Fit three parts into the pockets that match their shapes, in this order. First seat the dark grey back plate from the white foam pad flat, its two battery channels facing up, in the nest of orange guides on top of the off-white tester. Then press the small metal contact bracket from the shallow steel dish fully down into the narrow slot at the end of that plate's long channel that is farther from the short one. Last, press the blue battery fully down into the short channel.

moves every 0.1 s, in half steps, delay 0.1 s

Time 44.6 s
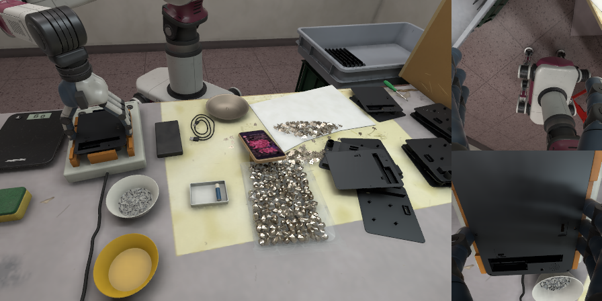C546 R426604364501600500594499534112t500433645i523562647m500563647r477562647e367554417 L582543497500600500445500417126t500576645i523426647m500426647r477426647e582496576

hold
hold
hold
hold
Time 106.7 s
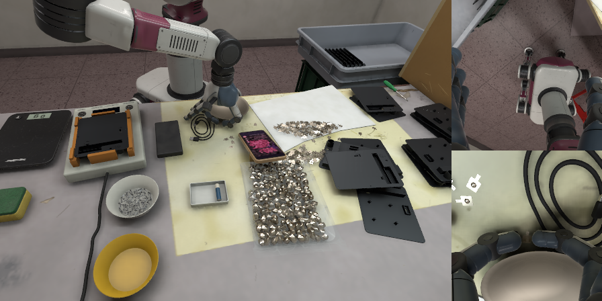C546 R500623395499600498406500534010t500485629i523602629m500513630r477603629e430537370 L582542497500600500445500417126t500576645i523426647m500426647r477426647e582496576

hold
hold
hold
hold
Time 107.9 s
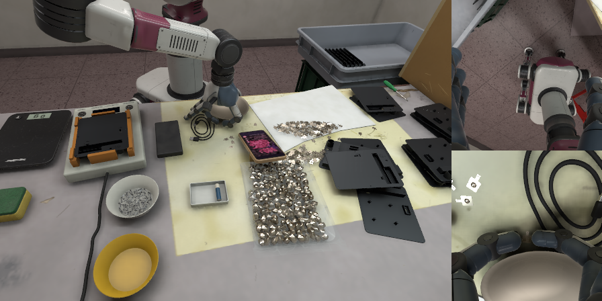C546 R500623395499600498406500534010t500485629i523602629m500513631r477603629e430537370 L582543497500600500445500417126t500576645i523426647m500426647r477426647e582496576

Rm500502501
hold
hold
hold
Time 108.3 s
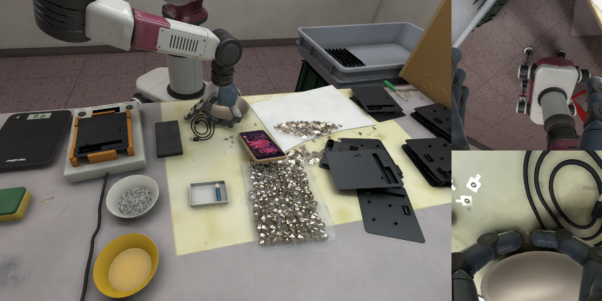C546 R500623395499600498406500534010t500485629i523602629m500513631r477603629e430537370 L582543497500600500445500417126t500576645i523426647m500426647r477426647e582496576

hold
hold
hold
hold
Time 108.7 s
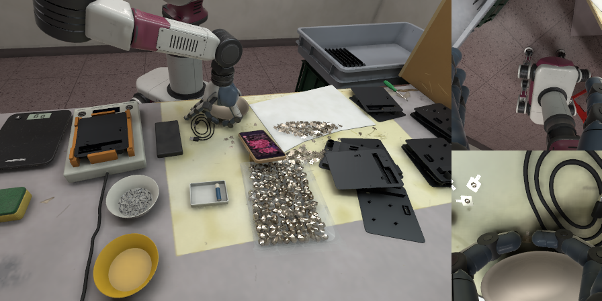C546 R500623395499600498406500534010t500485629i523602629m500513631r477603629e430537370 L582542497500600500445500417126t500576645i523426647m500426647r477426647e582496576

hold
hold
hold
hold
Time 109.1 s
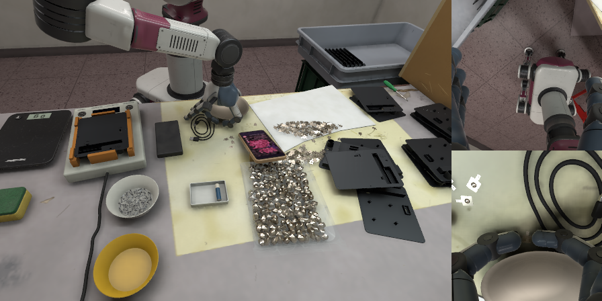C546 R500623395499600498406500534010t500485629i523602629m500513631r477603629e430537370 L582543497500600500445500417126t500576645i523426647m500426647r477426647e582496576

hold
hold
hold
Rm500501500
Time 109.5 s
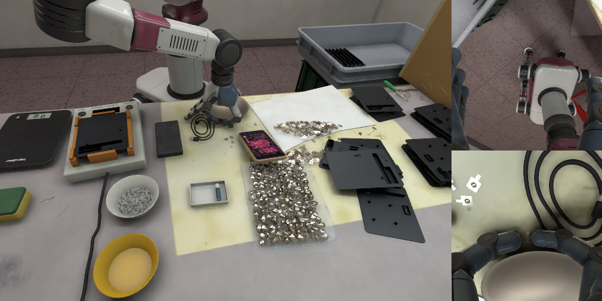C546 R500623395499600498406500534010t500485629i523602629m500513631r477603629e430537370 L582543497500600500445500417126t500576645i523426647m500426647r477426647e582496576

hold
hold
hold
Rt500501500m500501501
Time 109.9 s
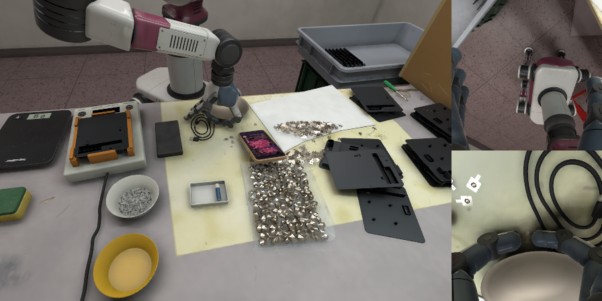C546 R500623395499600498406500534010t500485629i523602629m500513630r477603629e430537370 L582543497500600500445500417126t500576645i523426647m500426647r477426647e582496576

hold
hold
hold
hold
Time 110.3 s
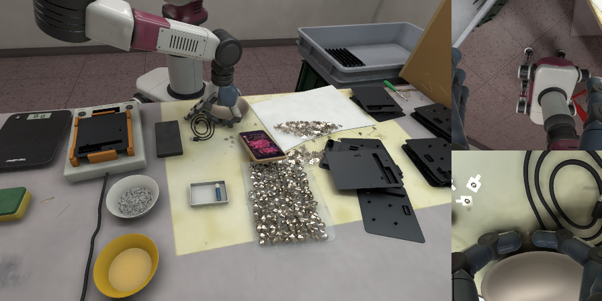C546 R500623395499600498406500534010t500486629i523602629m500513630r477603629e430537370 L582543497500600500445500417126t500576645i523426647m500426647r477426647e582496576

hold
hold
Rt500499501
hold
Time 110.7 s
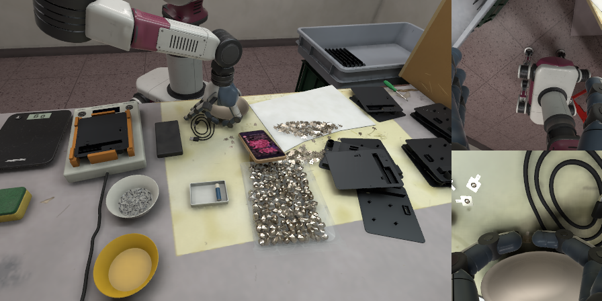C546 R500623395499600498406500534010t500486629i523602629m500513630r477603629e430537370 L582543497500600500445500417126t500576645i523426647m500426647r477426647e582496576

Rm500501502
hold
hold
hold
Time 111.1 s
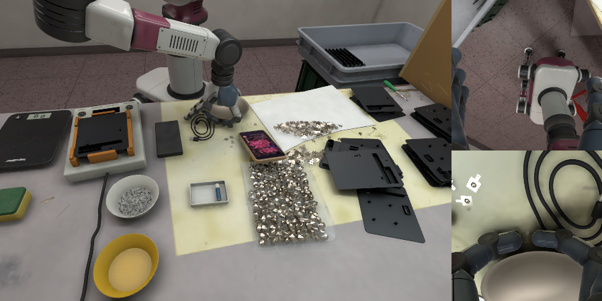C546 R500623395499600498406500534010t500486629i523602629m500513631r477603629e430537370 L582542497500600500445500417126t500576645i523426647m500426647r477426647e582496576

hold
hold
Rm500502501
hold
